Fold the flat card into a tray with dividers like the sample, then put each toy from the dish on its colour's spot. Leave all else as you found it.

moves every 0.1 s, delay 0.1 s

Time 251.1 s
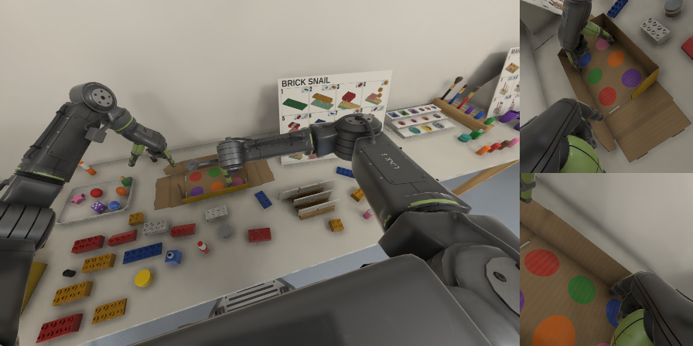C551 R472626352499600500473500596069t515489622i515603624m506543574r490540566l478539560e554564329 L411606348468594490410466473072t515512623i515394624m506457575r490460567l479461560e393572278 E485551

L484520519
L495524506
L504518489
Ri503489503 L510507474
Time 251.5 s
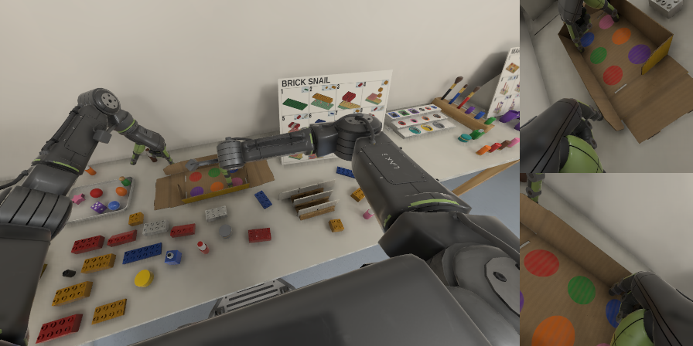C551 R472626351499600500473500596069t515489622i515602624m506543574r490540566l478539560e554564328 L405614354467594490410466473072t515512623i515394624m506457575r490460567l479461560e398570284 E485551

Rt500504501 L516500473
L521499481
L525500492i501500500
L527500500
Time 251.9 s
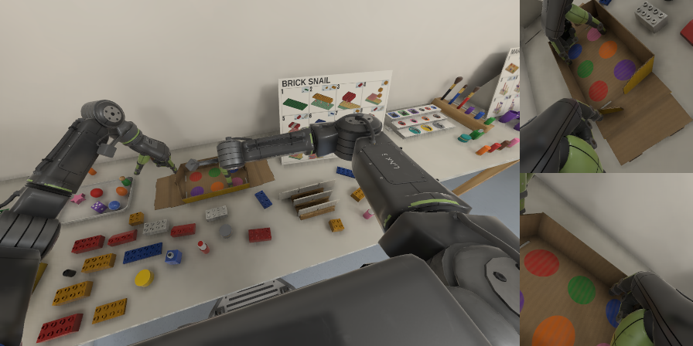C551 R472626352499600500473500596068t515489622i515603625m506543574r490540566l478539560e555564329 L413615345467594491410466473072t515512623i515394624m506457575r490460567l479461560e392577276 E485551

L525499507
L521499513
L515499516
L510499516
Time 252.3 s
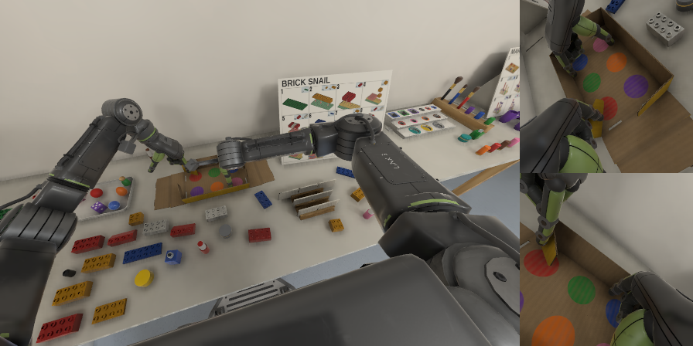C551 R472626352499600500473500596068t515489623i515602625m506543574r490540566l478539560e554564329 L423615350467594490410466473071t515512623i516395624m506457575r490460567l479461560e399577281 E485551

L505499511
hold
hold
Li499500500
